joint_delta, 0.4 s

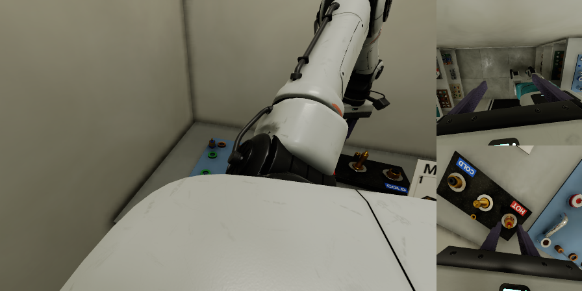R joints 30 129 -141 66 14 58 125, -217 -702 983, 0 0 -100, 96 29 0, 44. L joints 165 31 -119 82 -31 115 -133, 316 198 1378, 0 0 -100, 0 -100 0, 128. Torso joints 406. Base. Head -79 37. Camera 86 -86 1390, 15 -79 -60, -98 -18 0

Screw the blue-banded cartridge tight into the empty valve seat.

R386538648519461546399503
